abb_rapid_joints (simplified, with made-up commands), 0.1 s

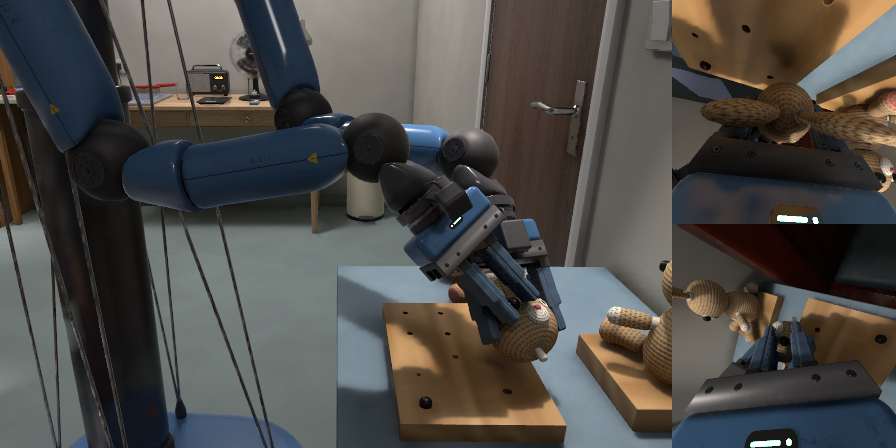R joints -23 16 86 -10 -56 -122, 658 -2 908, 71 15 -69, -32 -80 -51, 22. L joints -11 19 75 23 -57 -35, 662 26 864, 52 -44 -73, 64 77 0, 72. Torso joints 705. Base. Camera 794 -542 1188, -53 78 -34, 83 56 0
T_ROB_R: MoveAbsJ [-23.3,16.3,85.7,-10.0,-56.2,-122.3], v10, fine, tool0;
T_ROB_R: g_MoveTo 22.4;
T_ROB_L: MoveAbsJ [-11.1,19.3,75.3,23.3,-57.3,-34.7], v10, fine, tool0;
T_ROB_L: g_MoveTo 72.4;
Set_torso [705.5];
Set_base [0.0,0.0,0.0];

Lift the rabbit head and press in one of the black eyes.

T_ROB_R: MoveAbsJ [-23.4,16.3,85.7,-10.0,-56.2,-122.3], v10, fine, tool0;
T_ROB_R: g_MoveTo 27.4;
T_ROB_L: MoveAbsJ [-11.0,19.2,75.3,23.3,-57.4,-34.7], v10, fine, tool0;
T_ROB_L: g_MoveTo 62.4;
Set_base [-0.1,0.0,0.0];
